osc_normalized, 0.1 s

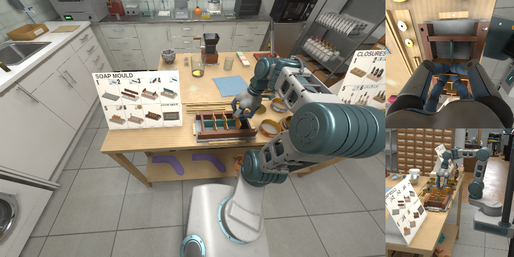R 496 8 118, 11 11 -99, -83 56 -3, 5, tips 0 -13 157, 13 0 156, 0 12 157, -13 0 156. Base. Camera 13 174 605, 59 9 -80, 15 -99 0

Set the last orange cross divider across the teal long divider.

[0.000, -0.002, -0.010, 0.000, 0.000, 0.000, 1.00, 0.000, 0.000, 0.000, 0.000, 0.000, 0.000, 0.000, 0.000, 0.000, 0.000, 0.000, 0.000, 0.000, 0.000, 0.000]
